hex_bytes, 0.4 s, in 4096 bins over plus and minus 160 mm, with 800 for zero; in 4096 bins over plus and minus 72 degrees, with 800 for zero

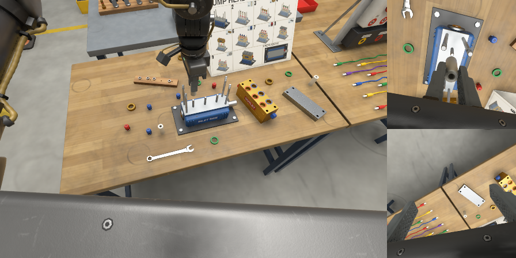R 525 172 232, 0 100 0, -100 0 5, 110. L -2 434 411, 0 100 -1, -26 1 97, 19. Base. Head 3 60. Camera 621, 0 87 50, 100 0 0

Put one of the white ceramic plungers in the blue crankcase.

8008008008008008000007FD80A8C4800800800FFF800800800800800
